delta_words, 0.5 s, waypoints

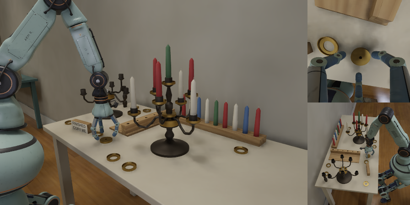R -240 416 1004, 0 100 -1, 46 0 -89, 71, tips 0 -44 147, 38 22 147, -38 22 147. Base. Camera 1172, -1 26 96, 100 3 0

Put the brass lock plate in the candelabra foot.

R right 6 down 9 near 1 open 1t500500500i500500500m500500500 B500500500
